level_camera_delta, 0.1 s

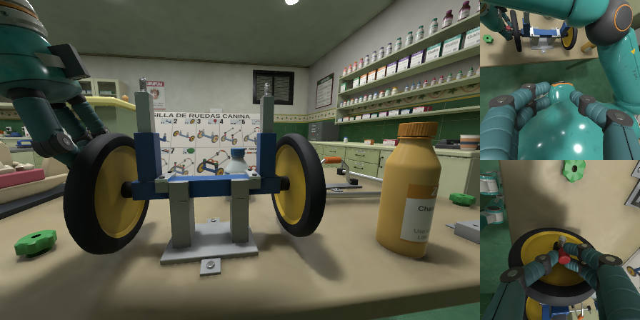R -190 41 207, 27 94 21, -37 -10 92, 4, tips 0 -9 145, 12 12 146, -12 13 145. L -90 -222 -30, 34 86 38, 94 -33 -9, 26, tips 0 22 145, 12 -21 146, -12 -21 146. Base. Head -8 9. Camera 1077, 0 15 99, 100 0 0

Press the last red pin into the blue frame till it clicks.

R501504500500500501496t500528482i500477489m500477489 L500500500500500500501t500500500i500500500m500500500 B500500500
